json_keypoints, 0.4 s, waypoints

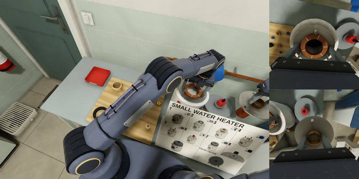R 500 -404 285, 0 0 -100, 6 -100 0, 50. L 559 -150 186, 0 0 -100, 6 -100 0, 110. Base. Head 20 56. Camera 42 21 811, 53 19 -83, 34 -94 0
{"right": {"points": [500.2, -403.6, 404.6, 498.1, -369.0, 284.6, 502.1, -438.6, 284.6]}, "left": {"points": [559.2, -150.2, 306.1, 562.9, -215.1, 186.0, 555.2, -85.3, 186.1]}, "base": [0.0, 0.0, 0.000], "head": [0.345, 0.971]}

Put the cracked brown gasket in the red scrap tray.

{"right": {"points": [499.8, -403.5, 406.6, 498.3, -375.6, 286.6, 501.6, -432.0, 286.7]}, "left": {"points": [559.5, -150.3, 299.3, 563.4, -215.2, 179.3, 555.6, -85.5, 179.3]}, "base": [0.0, 0.1, 0.000], "head": [0.343, 0.970]}
